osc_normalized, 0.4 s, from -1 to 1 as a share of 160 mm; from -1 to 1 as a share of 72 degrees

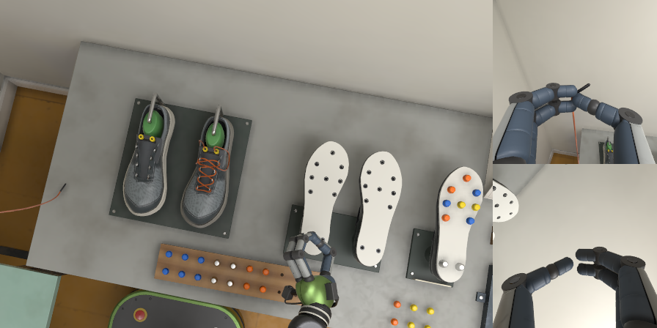R 520 -309 347, 95 31 -6, -19 72 67, 3, tips 0 -11 130, 12 10 131, -12 10 131. L 391 303 906, 98 17 -8, 15 -98 -16, 0, tips 0 5 129, 12 -6 131, -12 -4 130. Base. Camera 489 -206 1452, 13 4 -99, 19 -98 -1

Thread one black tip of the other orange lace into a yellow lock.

[0.002, -0.001, -0.001, 0.000, 0.000, 0.000, 0.95, 0.000, 0.000, 0.000, 0.000, 0.000, 0.000, 0.000, 0.000, 0.000, -0.101, -0.304, -0.059, 0.021, 0.044, -0.125, 1.00, 0.000, 0.000, 0.000, 0.000, 0.000, 0.000, 0.000, 0.000, 0.000, 0.000, 0.000, 0.000]
